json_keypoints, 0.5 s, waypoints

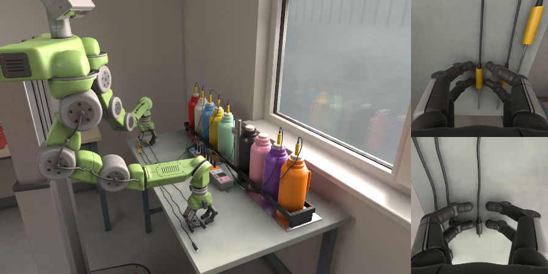R 440 -132 -3, 0 0 -100, 98 22 0, 20, tips 18 -18 130, 18 18 130, -18 18 130, -18 -18 130. L 290 672 15, 0 0 -100, -98 -19 0, 20, tips 19 18 146, 18 -18 146, -18 -19 146, -18 18 146. Base. Camera 234 -1089 791, 22 89 -39, 97 -24 -1
{"right": {"points": [439.8, -132.2, 117.2, 420.7, -136.1, -2.9, 459.4, -127.6, -2.8], "thumb": [18.4, -17.6, 130.4], "index": [18.4, 17.9, 130.4], "middle": [-18.4, 17.8, 130.4], "ring": [-18.4, -17.9, 130.3]}, "left": {"points": [289.8, 672.1, 134.6, 270.1, 668.6, 14.6, 309.6, 676.0, 14.6], "thumb": [18.8, 18.0, 146.5], "index": [18.4, -18.2, 146.3], "middle": [-18.4, -18.6, 146.3], "ring": [-18.4, 17.6, 146.3]}, "base": [0.0, 0.0, 0.000]}

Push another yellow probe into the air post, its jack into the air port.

{"right": {"points": [439.7, -132.0, 115.7, 427.2, -134.4, -4.3, 452.5, -128.8, -4.3], "thumb": [18.4, -11.9, 130.3], "index": [18.4, 9.2, 130.2], "middle": [-18.4, 10.7, 130.2], "ring": [-18.4, -10.1, 130.1]}, "left": {"points": [289.9, 672.0, 133.2, 277.2, 669.8, 13.2, 302.7, 674.6, 13.2], "thumb": [18.8, 9.1, 146.5], "index": [18.4, -11.5, 146.3], "middle": [-18.4, -11.9, 146.3], "ring": [-18.4, 10.9, 146.3]}}
